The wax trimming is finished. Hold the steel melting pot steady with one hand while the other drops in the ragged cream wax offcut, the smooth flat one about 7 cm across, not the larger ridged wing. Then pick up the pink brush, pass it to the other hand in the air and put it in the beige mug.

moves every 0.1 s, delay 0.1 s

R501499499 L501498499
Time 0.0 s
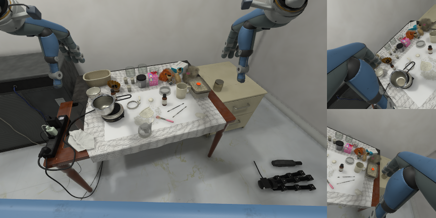C545 R569574386500600500501500600154t526483696i537667699m507668700r478668694e641469276 L404579382500600500499500400153t527517696i537333698m507332700r478331694e333496264

Ri499500500m500497500
Ri496500500m500469498r500484502
Ri493500499m501431477r500434490
Ri492500499m503417440r502408454
Ri494501499m503443435r504426417 L501498498
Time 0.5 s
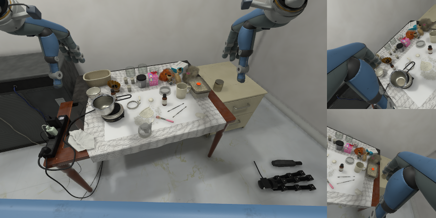C545 R569574386500600500501500600129t526483696i531666698m508609684r478616689e641469276 L404579382500600500499500400153t527517696i537333698m507332700r478331694e333496264

Rm502478456r504469430
Ri499500500m501495484
Rm501498490r500500491
Rm500500493
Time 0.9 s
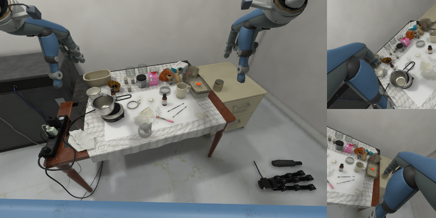C545 R569574386500600500501500600111t527482696i527668697m510570626r482565608e641469276 L404579382500600500499500400153t527517696i537333698m507332700r478331694e333496264

Li499500500m500503500
Rm500500499 Li497500500m500531498r500517502
Li493500499m501569477r500566490
Li492500499m503583440r502592454
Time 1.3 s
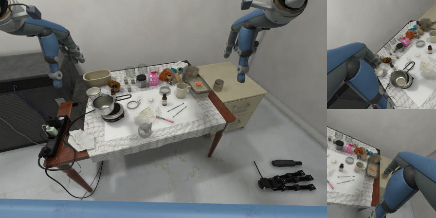C545 R569574386500600500501500600111t526482696i527667697m510570620r482565607e641469276 L404579382500600500499500400147t527517696i535333698m507356698r478346695e333496264

Li494500499m503557435r504574417
Li497500500m502522456r504531430
Lm501505484
Lm500502490r500500491
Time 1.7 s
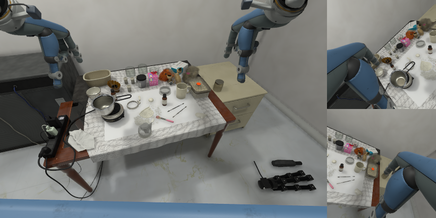C545 R569574386500600500501500600111t526482696i527667697m511570620r481565607e641469276 L404579382500600500499500400111t527518696i527333697m510429628r482435611e333496264

Rt500501500i500499500 Lt500499500m500500493
R500503500t500509502i500491503 L499502501t500491502i500508502
R500509503500501501500t500515502i500487502 L497507504500499499500t500485502i500511502
R499521508501502501500t500513501i500483501 L493516510500497499500t500487501i499511501
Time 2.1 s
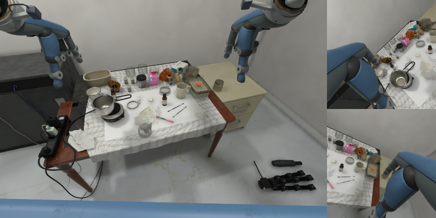C545 R569575386500600500501500600103t526487697i527662699m511570620r482565607e640469277 L404579382500600500499500400102t527513697i527339699m510430620r482436607e333496265

R499533514501504502500 L489525516501496498500i499513500
R497545518501504502500i499489500e488515535 L485535522501495497500i500512500
R497553521502505503500i499487500e487521541 L483542525501494496500i500512500
R496557523502506503500t500504498i500487500e487527545 L481546528501494495500t500496498i500512500
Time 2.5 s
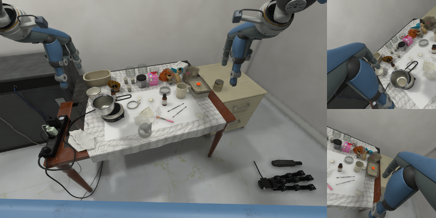C545 R568587391498600500505500600082t527499699i526643700m511570620r482565607e637473287 L400589388503600500504499400082t527501699i527356700m510430620r482436607e334499269

R497558524503506503500t500511500i500489500e487530545 L480548529502493495500t500489500i500512500
R497559523503506503500t500512500i500488499e488535545 L479548529502493495500t500488500i500512500
R497559523503506503500t500512500i501488494e488539544 L480548528503493496500t500488500i500512496
R497559523503506503500t500511500i503488486e489543543 L481544527503493496500t499489500i501512490
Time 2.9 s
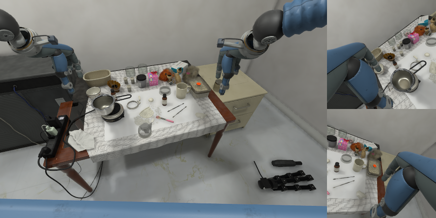C545 R566608400495600502513499599062t527510698i526625699m511570620r482565607e632483301 L393607398509600499511498401063t527490698i527372700m510430620r482436607e335505277

R496558524503506503500t500511500i503491485e488546542 L483540525503494497500t499489500
R497558524503506503500t500511499i501497491 L486532520502495497500t500489500i501504491
R496558524503506503500t501510494i501498494 L490523514502496498500t501490495i501502494
R497556523503506503500t501511488 L494513508t502490489
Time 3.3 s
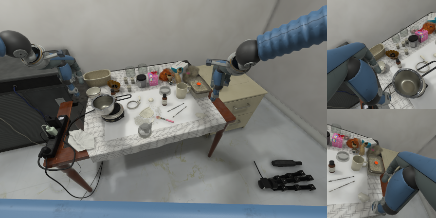C545 R564629408493600503520498598042t527525697i529614683m511570620r482565607e628498314 L388621407513599501518498402043t526476698i528384687m510430620r482436607e337510283

R497552521503505503500t502511482 Lt502493492i500501500
R498542517503504503500t501508494i500498499m500500499r500500499 L499499501t500498503i501504499m500500498r500500497
R499531513503503502500t499501505i500496499m500500496r500500496 Lt499502502i500500499m501500500r500500499
R500518508t500498502i500501500m500501500r500500499 Lt500498492m500500501r500500501
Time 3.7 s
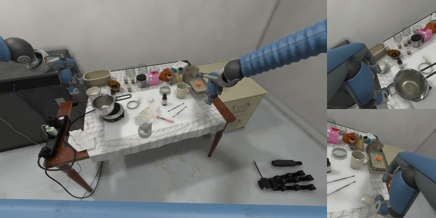C545 R563647416490599504525498597028t529537684i530612679m511570619r482565606e624511322 L386624408514599502519500402034t528468693i529387685m510430619r482436605e337511284

R500507503502502501500t501500493i500502500m500500501r500500501 Lt500498495i500499500m500500501r500500501
Rt501501490m500500502 Lt500496497i501504499m500500497r500499497
Lt500500498i500501500m500501500r500499500
R501499499 Lt501500495i500498500m500500501r500500501
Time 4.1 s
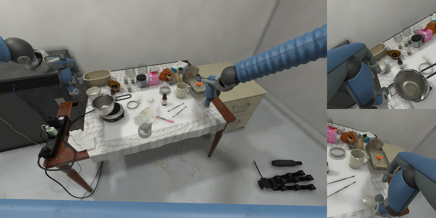C545 R563650417489599506527497596028t530537679i530613679m511570619r482565606e624514323 L386624409514599503519500402031t528465687i530387684m511430618r482435604e337511284

L501498499t500501496
hold
hold
R501497499 L502496498
R502497499
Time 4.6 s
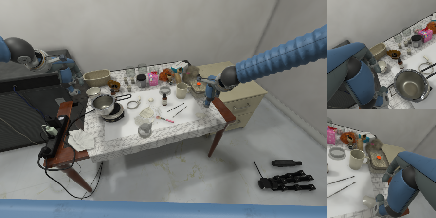C545 R563651417489599506527497596029t529537677i530613679m511570619r482565606e624514323 L386624409514599503519500402032t528465682i529384684m511430620r482435606e337511284

L502496498
hold
hold
hold
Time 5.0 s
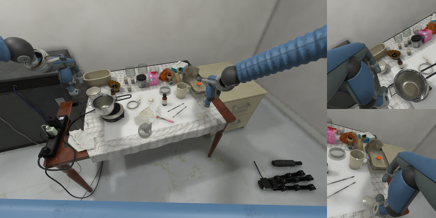C545 R563650417489599506527497596029t529537677i530613679m511570619r482565606e625514322 L387623408514599503519500402032t528465682i529384684m511430620r482435606e337510284

R500502498e497508503 L501501499e503507506
R500510498e497515503 L501509499e503514506
R501520498e497524503 L501519498e503522506
R501528499e496531504 L500527498e504527507
R501531500e496535504 L501531499e504530507
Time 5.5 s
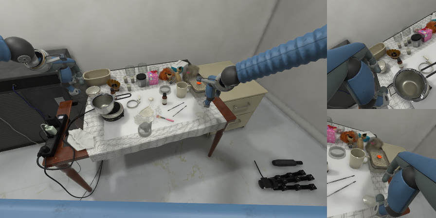C545 R563651417489599506527497596029t529537677i530613679m511570619r482565606e625515323 L387623409513599503519500402032t528465682i529384684m511430620r482435606e337512284

R501530499e496534504 L501530499e504530507
R501527499e496532503 L501527499e503529507
R501521499e497527502 L501521498e503526505
R500513499e497520501 L500513498e503520504
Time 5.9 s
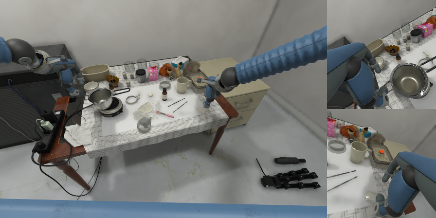C545 R563652417489599506527497596029t529537677i530613679m511570619r482565606e625516323 L387625409514599503519500402032t528465682i529384684m511430620r482435606e337513284

Re496511502
hold
L501497499
hold
